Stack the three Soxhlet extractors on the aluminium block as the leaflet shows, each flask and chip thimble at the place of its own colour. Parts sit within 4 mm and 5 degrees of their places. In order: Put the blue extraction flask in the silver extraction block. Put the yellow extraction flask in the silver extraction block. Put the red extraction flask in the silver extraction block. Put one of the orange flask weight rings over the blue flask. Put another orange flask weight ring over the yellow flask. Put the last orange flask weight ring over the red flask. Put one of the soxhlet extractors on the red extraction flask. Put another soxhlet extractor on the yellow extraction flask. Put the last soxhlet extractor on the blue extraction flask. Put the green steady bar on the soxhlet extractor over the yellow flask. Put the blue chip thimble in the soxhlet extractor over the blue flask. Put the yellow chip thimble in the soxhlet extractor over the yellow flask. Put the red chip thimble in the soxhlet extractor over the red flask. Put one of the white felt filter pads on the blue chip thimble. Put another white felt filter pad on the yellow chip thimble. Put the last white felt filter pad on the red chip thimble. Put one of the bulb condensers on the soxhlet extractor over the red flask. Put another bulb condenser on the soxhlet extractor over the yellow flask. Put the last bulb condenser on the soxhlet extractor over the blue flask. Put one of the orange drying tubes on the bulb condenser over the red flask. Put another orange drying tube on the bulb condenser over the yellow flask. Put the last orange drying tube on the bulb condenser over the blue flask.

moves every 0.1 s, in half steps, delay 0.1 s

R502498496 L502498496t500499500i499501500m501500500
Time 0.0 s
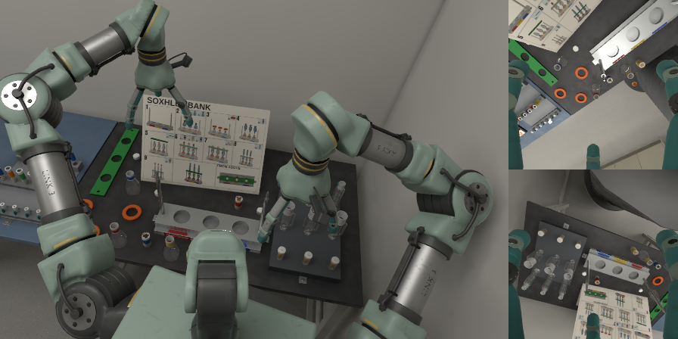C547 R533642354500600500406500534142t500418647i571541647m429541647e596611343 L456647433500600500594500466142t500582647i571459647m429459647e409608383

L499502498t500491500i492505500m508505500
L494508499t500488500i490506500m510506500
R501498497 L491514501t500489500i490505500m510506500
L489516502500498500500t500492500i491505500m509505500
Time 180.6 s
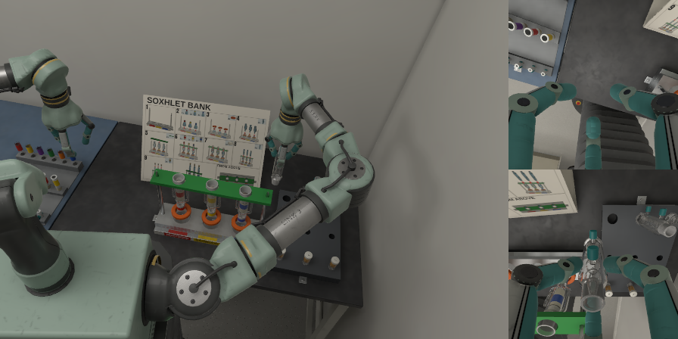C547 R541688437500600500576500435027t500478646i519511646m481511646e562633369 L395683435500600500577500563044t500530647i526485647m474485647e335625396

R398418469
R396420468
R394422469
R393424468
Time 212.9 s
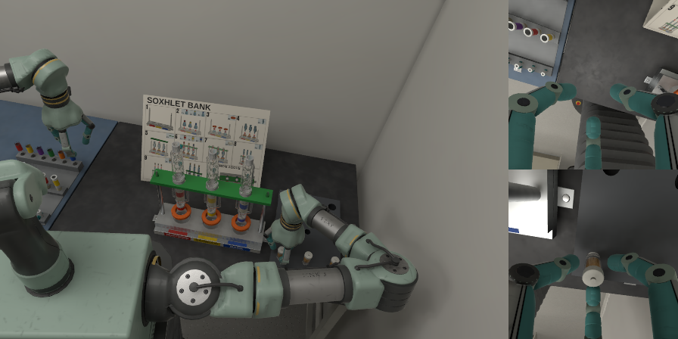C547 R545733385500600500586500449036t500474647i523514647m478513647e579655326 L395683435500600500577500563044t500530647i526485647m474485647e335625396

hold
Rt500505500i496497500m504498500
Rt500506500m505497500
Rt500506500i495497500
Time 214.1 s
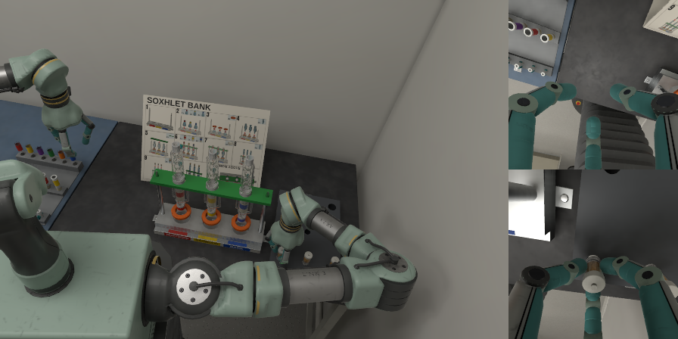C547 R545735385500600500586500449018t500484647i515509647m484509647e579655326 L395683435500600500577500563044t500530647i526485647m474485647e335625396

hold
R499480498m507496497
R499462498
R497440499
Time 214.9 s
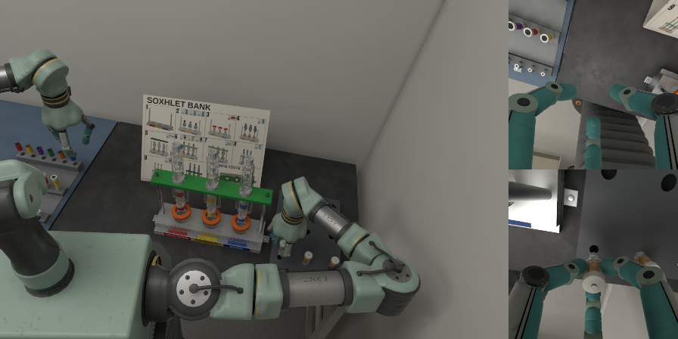C547 R544723384500600500586500449018t500484647i515509647m485509647e579655324 L395683435500600500577500563044t500530647i526485647m474485647e335625396

R449378501500504500500t500506498i493496497m508495496
R440380506497506499500t500507497i492495496
R436380511497506499500m509494495
R434382515500506500500
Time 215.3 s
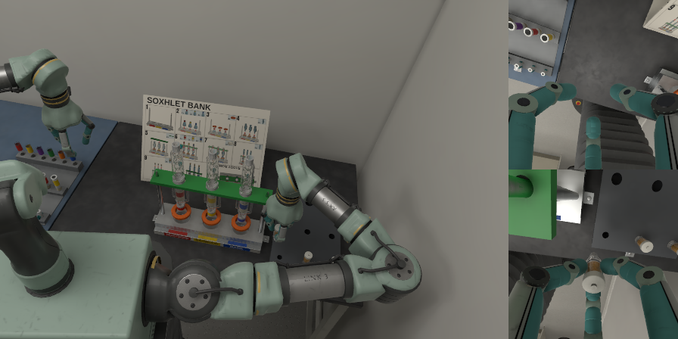C547 R536702385500600501584500447018t500484647i515509647m485509647e579650329 L395683435500600500577500563044t500530647i526485647m474485647e335625396

R433382518500506500500
R433384521500506500500
R432386523
R429388525500504500500
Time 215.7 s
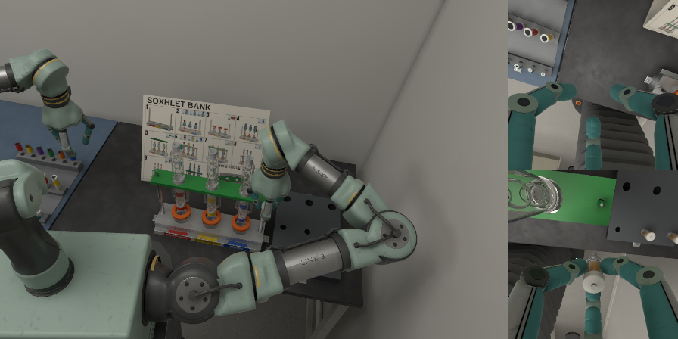C547 R525682388500600500582500443018t500484647i515509647m485509647e575639342 L395683435500600500577500563044t500530647i526485647m474485647e335625396

R428390528500506500500
R425392530
R421394532498506501500
R416400536500506500500
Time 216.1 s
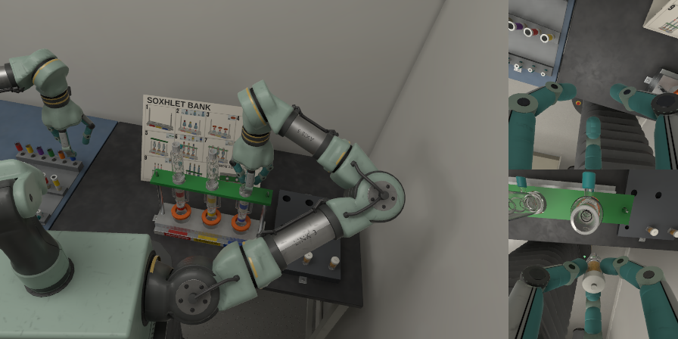C547 R513663393501600500580500441018t500484647i515509647m485509647e567624355 L395683435500600500577500563044t500530647i526485647m474485647e336625396

R414406539500506500500
R407418544501506502500
R400430551
R393450555501506502500
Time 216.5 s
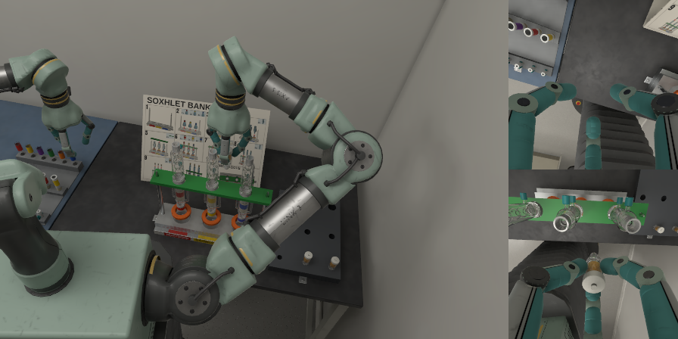C547 R498646401500600500578500438018t500484647i515509647m485509647e554611366 L395683435500600500577500563044t500530647i526485647m474485647e335625396

R389468557
R392490557500504500500
R401506552500504500500
R425518539
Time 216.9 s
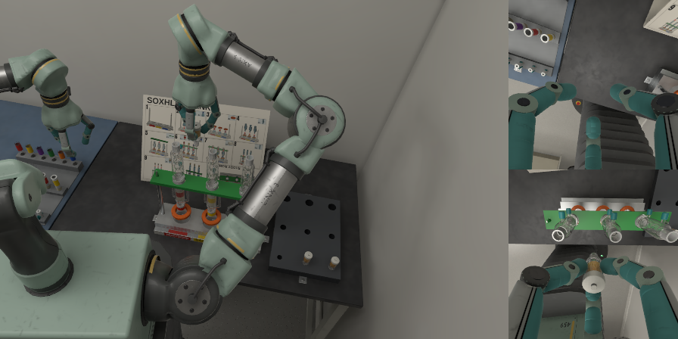C547 R479640411500600500577500436018t500484647i515509647m485509647e537603378 L395683435500600500577500563044t500530647i526485647m474485647e335625396

R450524526
R477518512
hold
hold
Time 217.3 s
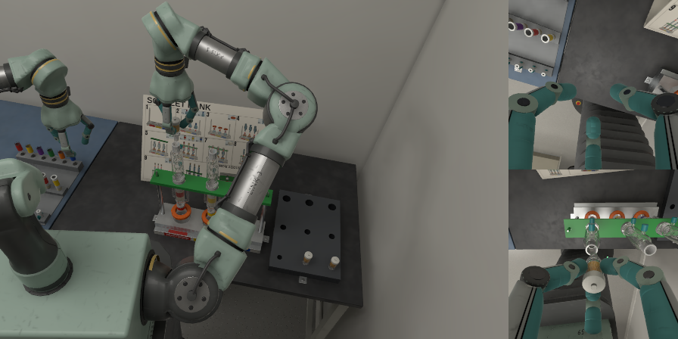C547 R468643417500600500576499435018t500484647i515509647m485509647e528604386 L395683435500600500577500563044t500530647i526485647m474485647e335625396

hold
hold
hold
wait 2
R502498496
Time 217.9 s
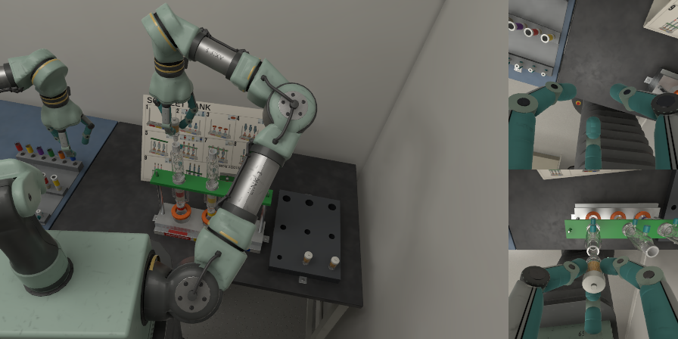C547 R468644417500600500576500435018t500484647i515509647m485509647e528605386 L395683435500600500577500563044t500530647i526485647m474485647e335625396

hold
hold
hold
R499508498
R497516499
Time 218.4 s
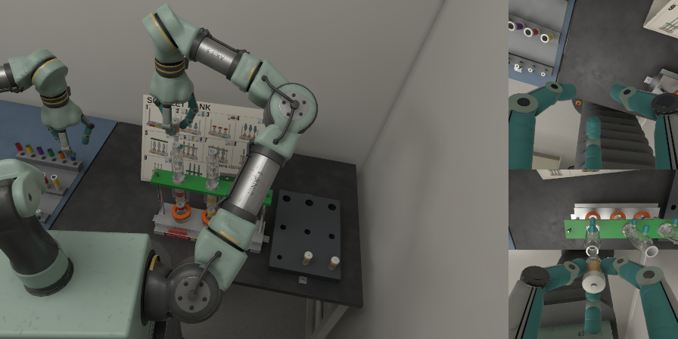C547 R468644417500600500576500435018t500484647i515509647m485509647e528605386 L395683435500600500577500563044t500530647i526485647m474485647e335625396

R497524499
R497526499
R499530498
R501530497
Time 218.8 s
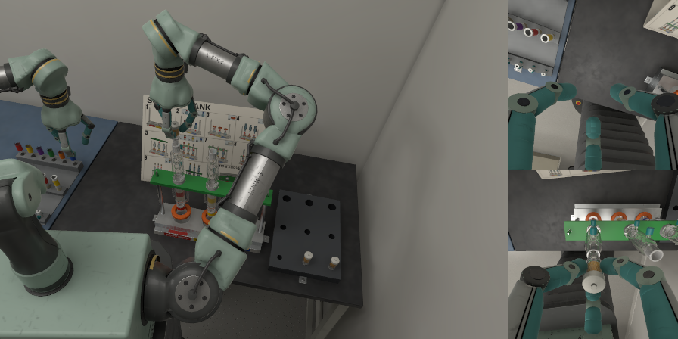C547 R468648418500600500576500435018t500484647i515509647m485509647e529607387 L395683435500600500577500563044t500530647i526485647m474485647e335625396

R501520497
hold
R501500497
hold
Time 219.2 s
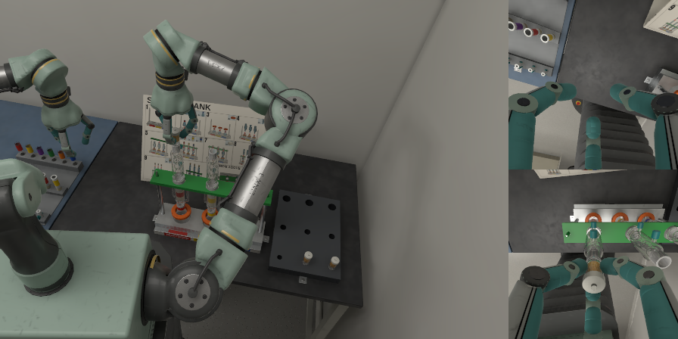C547 R468652418500600500576500435018t500484647i515509646m485509647e530610389 L395683435500600500577500563044t500530647i526485647m474485647e335625396

hold
Rt500504499i496497498m504497498
R501496497t500499500i499500500m501500500
Rt500498500i501501500m499501500
R501494497t500497500i502501500m498501500
R501480497t500497500i503502500m497502500
R501462497t500492500i507504500m494504500
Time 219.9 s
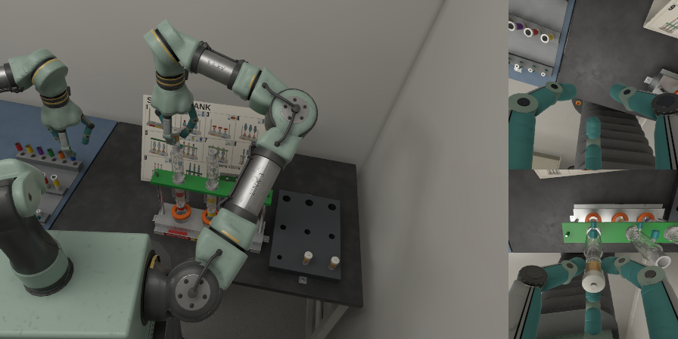C547 R468652418500600500576500435022t500481647i517510647m483510647e530610388 L395683435500600500577500563044t500530647i526485647m474485647e335625396

R500448496i506503500
R503444493
R517450485
R537458477
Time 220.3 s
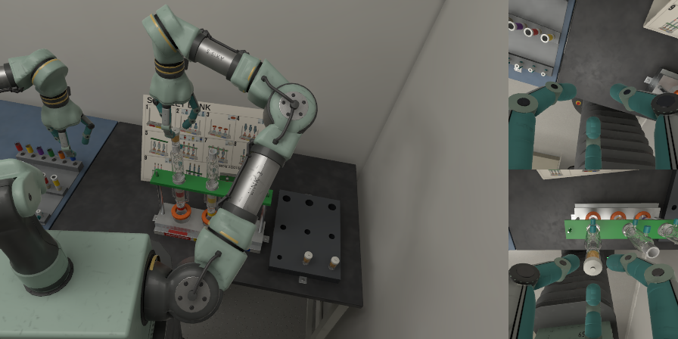C547 R468643417500600500576500435036t500474647i523513647m478513647e528605386 L395683435500600500577500563044t500530647i526485647m474485647e335625396

R569472460
R593484445
R612502433
R617518430
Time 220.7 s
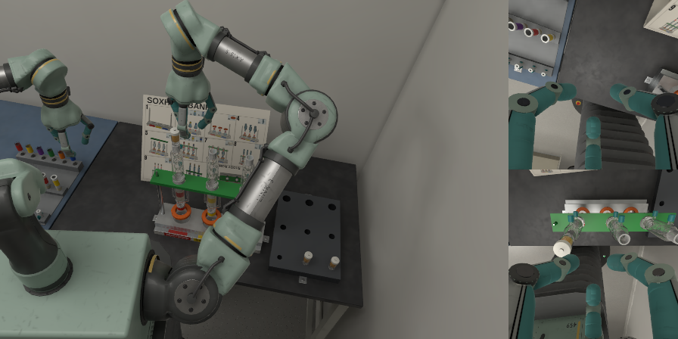C547 R480639410500600500576500435037t500474647i523513647m477513647e536602379 L395683435501600500577500563044t500530647i526485647m474485647e335625396

R615536431
R609550437
R602566441
R597578447
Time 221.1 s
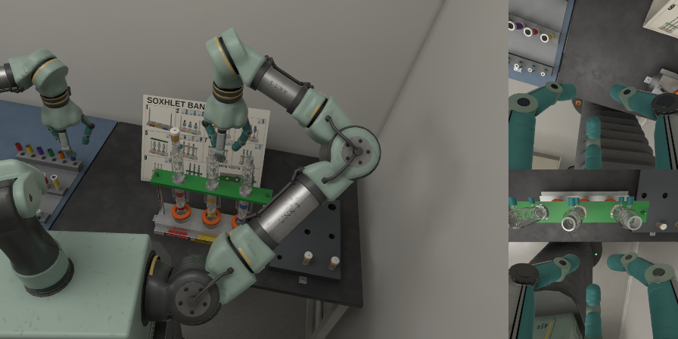C547 R498644400500600500576500435037t500474647i523513647m477513647e554610365 L395683435500600500577500563044t500530647i526485647m474485647e335625396

R593588452
R589594457
R586598461
R584600464
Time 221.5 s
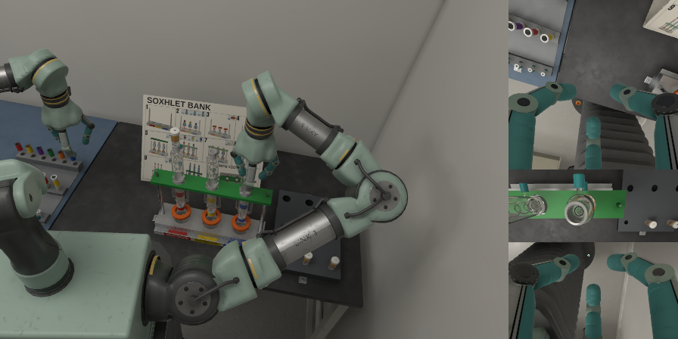C547 R515659392500600500576500435037t500474647i523513647m477513647e568624352 L395683435500600500577500563044t500530647i526485647m474485647e335625396

R584600469
R585600473
R587600477
R590600477
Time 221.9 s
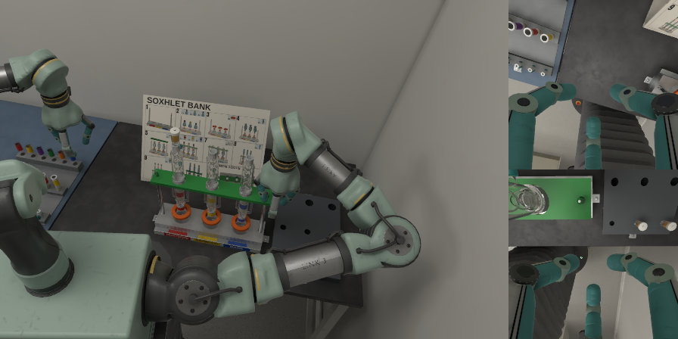C547 R532680386499600500576500435037t500474647i523513647m477513647e576640337 L395683435500600500577500563044t500530647i526485647m474485647e335625396

R591598479
R592598481
R589598485
R588602486e498548440
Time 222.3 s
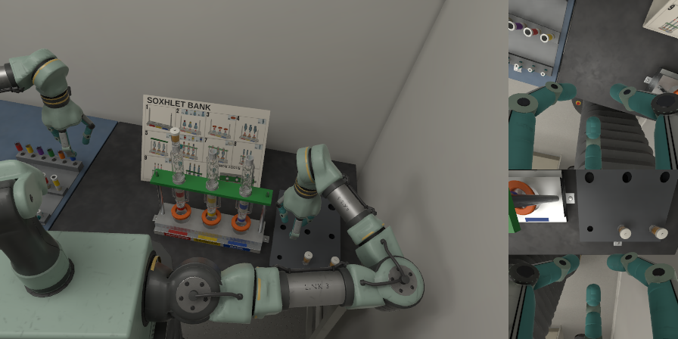C547 R549698383499600499576500435037t500474647i523513647m477513647e579653323 L395683435500600500577500563044t500530647i526485647m474485647e335625396

R578602489e497542453
R565598490
R542584493
R523564495
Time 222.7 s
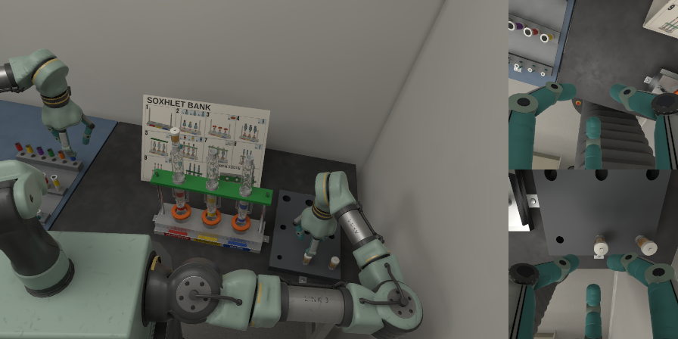C547 R562716381499600499576500435037t500474647i523513647m477513647e579661314 L395683435500600500577500563044t500530647i526485647m474485647e335625396

R508538497502500499500
hold
hold
R498496497
